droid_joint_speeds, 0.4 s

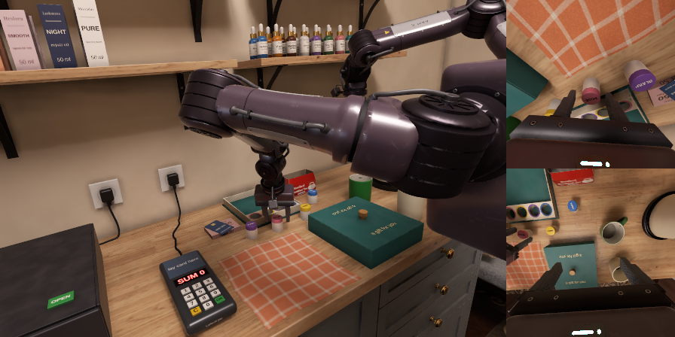R joints 136 24 -127 94 -72 40 153, 508 -142 255, 0 0 -100, 0 -100 0, 110. L joints 106 37 -125 98 -45 2 112, 557 131 47, 26 -22 -94, 64 77 -1, 55. Torso joints 790. Base. Camera -105 563 478, 83 -45 -32, -50 -86 -8

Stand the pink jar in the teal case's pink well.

[0.00, 0.00, 0.00, 0.00, 0.00, 0.00, 0.00, 0.00, -0.01, 0.00, 0.00, 0.00, 0.01, -0.01, 0.00, 0.73, 0.000, 0.000, 0.000, 0.000]
